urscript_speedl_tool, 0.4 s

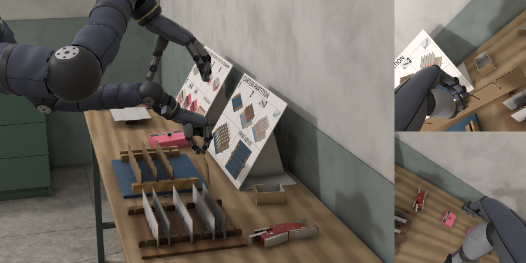R -45 326 1385, 0 100 0, 100 0 7, 96, tips 15 -12 123, 21 106 124, 4 106 125, -13 107 122, -28 104 102. L 2 643 1796, 16 98 8, -96 17 -22, 0, tips 15 -41 125, 25 -53 125, 7 -54 125, -10 -41 57, -22 -42 51. Base. Camera 789, 0 31 95, 100 1 0

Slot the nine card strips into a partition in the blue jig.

speedl(in_tool([0.000, 0.000, 0.000, 0.00, 0.00, 0.00]), a=5) # right
rq_move(0) # right
set_thumb([0.000, 0.000, 0.000]) # right
set_index([0.000, 0.000, 0.000]) # right
set_middle([0.000, 0.000, 0.000]) # right
set_ring([0.000, 0.000, 0.000]) # right
set_little([0.000, 0.000, 0.000]) # right
speedl(in_tool([-0.230, 0.040, 0.004, -0.02, -0.05, 0.01]), a=5) # left
rq_move(255) # left
set_thumb([0.000, 0.000, 0.000]) # left
set_index([0.000, 0.000, 0.000]) # left
set_middle([0.000, 0.000, 0.000]) # left
set_ring([0.001, -0.004, -0.002]) # left
set_little([0.000, 0.000, 0.000]) # left
set_base([0.000, 0.000, 0.000])
